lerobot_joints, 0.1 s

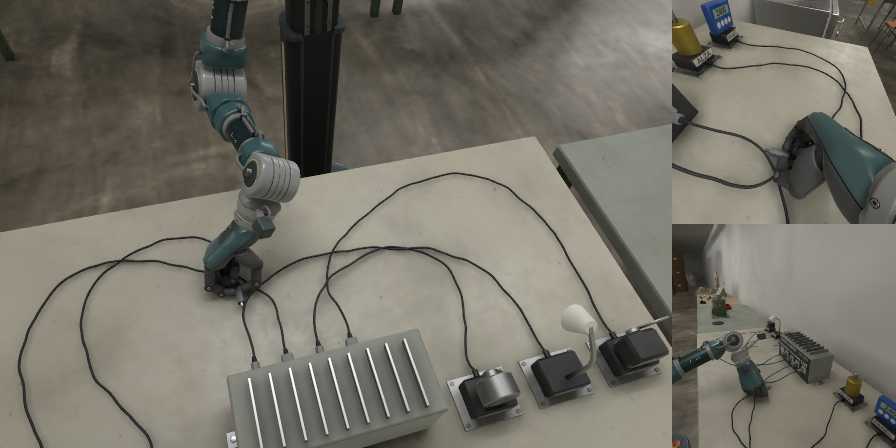R joints 5 18 -1 103 -15 -90 110, 507 -343 2, 48 7 -88, -16 -97 -16, 2, tips 17 34 107, 18 58 109, 7 43 74, -10 40 66, -21 39 60. Torso joints 778. Base. Camera 896 -362 807, -49 24 -84, 35 93 6
{"j1.pos": 4.6, "j2.pos": 17.6, "j3.pos": -0.6, "j4.pos": 103.5, "j5.pos": -15.4, "j6.pos": -90.4, "j7.pos": 110.1, "grip.pos": 2, "thumb_x.pos": 17.4, "thumb_y.pos": 33.8, "thumb_z.pos": 107.1, "index_x.pos": 18.2, "index_y.pos": 58.1, "index_z.pos": 108.7, "middle_x.pos": 6.5, "middle_y.pos": 43.5, "middle_z.pos": 73.9, "ring_x.pos": -9.9, "ring_y.pos": 40.3, "ring_z.pos": 65.8, "little_x.pos": -21.5, "little_y.pos": 38.6, "little_z.pos": 59.8, "t1.pos": 778.2, "forward.pos": 0.0, "left.pos": 0.0, "turn_left.pos": 0.0}

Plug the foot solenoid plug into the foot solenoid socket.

{"j1.pos": 4.6, "j2.pos": 17.6, "j3.pos": -0.6, "j4.pos": 103.5, "j5.pos": -15.4, "j6.pos": -90.4, "j7.pos": 110.1, "grip.pos": 0, "thumb_x.pos": 18.4, "thumb_y.pos": 42.8, "thumb_z.pos": 102.1, "index_x.pos": 20.2, "index_y.pos": 47.1, "index_z.pos": 102.7, "middle_x.pos": 6.5, "middle_y.pos": 43.5, "middle_z.pos": 70.9, "ring_x.pos": -9.9, "ring_y.pos": 40.3, "ring_z.pos": 62.8, "little_x.pos": -20.5, "little_y.pos": 38.6, "little_z.pos": 56.8, "t1.pos": 778.2, "forward.pos": -0.1, "left.pos": 0.0, "turn_left.pos": 0.0}
